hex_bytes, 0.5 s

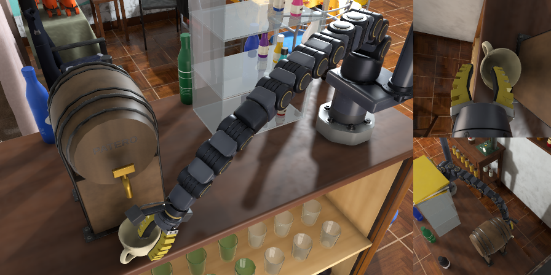R -118 617 411, -52 84 -15, -48 -14 87, 34. Camera 688, -1 65 76, 100 1 0

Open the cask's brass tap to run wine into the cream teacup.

A2C75055D6D89CAA37A31
